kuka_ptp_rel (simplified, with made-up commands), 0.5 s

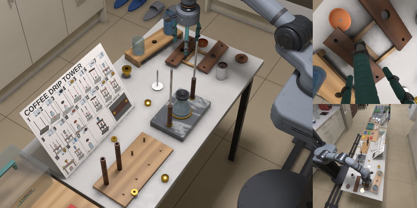R joints 25 -16 62 69 -15 57 64, 663 -143 67, 0 0 -100, -100 -2 0, 92. Torso joints 770. Base. Camera -74 1192 1369, 37 -55 -74, -83 -56 0

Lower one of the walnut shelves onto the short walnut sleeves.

PTP_REL {A1 -0.39, A2 0.91, A3 5.61, A4 -2.56, A5 1.42, A6 -3.88, A7 0.17}
